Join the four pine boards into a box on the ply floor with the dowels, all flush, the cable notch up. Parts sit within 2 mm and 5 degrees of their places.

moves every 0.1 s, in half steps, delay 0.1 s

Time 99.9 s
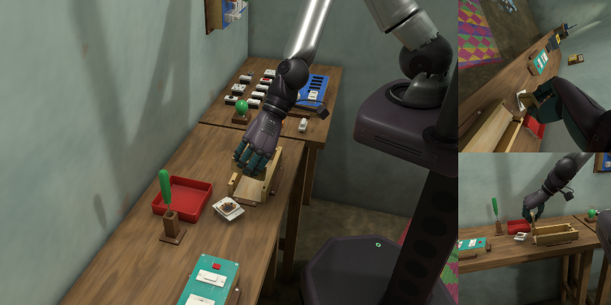C537 R512643426463593509479501402006t516536624i522559625m504556625r487552621l472553610e569530497

R504534517t499521492
R505528507
R504522502
hold
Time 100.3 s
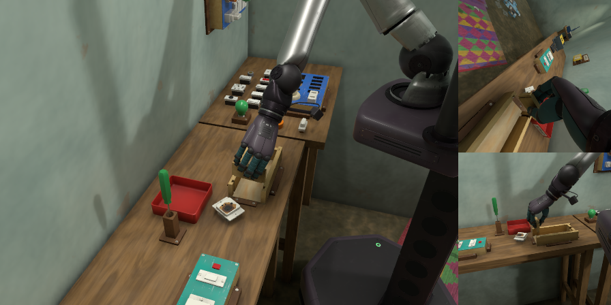C537 R512649429466594508481501402006t516536624i522558625m504556625r487552621l472553610e567533499

R503508498
hold
hold
hold
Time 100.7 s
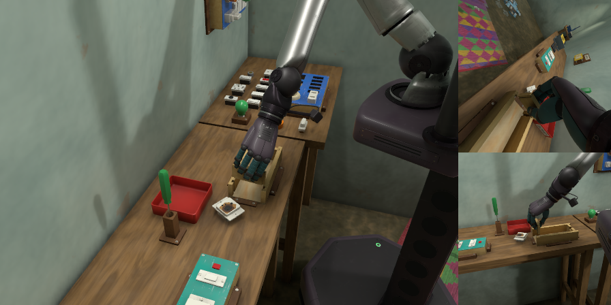C537 R512650429466594508481501402006t516536624i522558625m504556625r487552621l472553610e567534500

hold
hold
R503504498
R502504496
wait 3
